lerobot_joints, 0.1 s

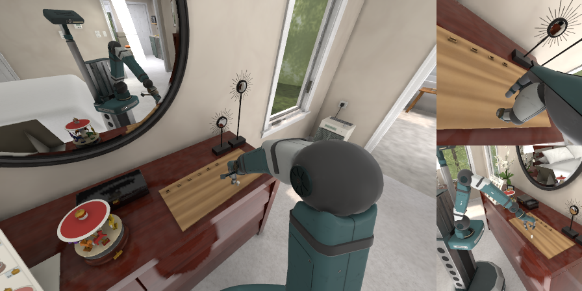R joints -11 14 123 6 1, 551 110 75, 0 1 -100, 98 18 0, 16, tips 15 25 124, 15 68 125, 6 44 74. Torso joints 489. Base. Camera 27 173 675, 80 0 -60, 0 -100 0
{"j1.pos": -10.8, "j2.pos": 13.8, "j3.pos": 122.6, "j4.pos": 6.5, "j5.pos": 0.9, "grip.pos": 17, "thumb_x.pos": 14.9, "thumb_y.pos": 25.0, "thumb_z.pos": 124.0, "index_x.pos": 15.2, "index_y.pos": 68.5, "index_z.pos": 125.4, "middle_x.pos": 6.0, "middle_y.pos": 43.7, "middle_z.pos": 74.0, "t1.pos": 489.4, "forward.pos": 0.0, "left.pos": 0.0, "turn_left.pos": 0.0}

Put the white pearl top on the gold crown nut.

{"j1.pos": -7.2, "j2.pos": 16.1, "j3.pos": 121.1, "j4.pos": 5.9, "j5.pos": 0.2, "grip.pos": 17, "thumb_x.pos": 14.5, "thumb_y.pos": 24.8, "thumb_z.pos": 124.4, "index_x.pos": 14.9, "index_y.pos": 68.9, "index_z.pos": 125.4, "middle_x.pos": 6.0, "middle_y.pos": 43.6, "middle_z.pos": 74.1, "t1.pos": 489.4, "forward.pos": 0.0, "left.pos": 0.0, "turn_left.pos": 0.0}
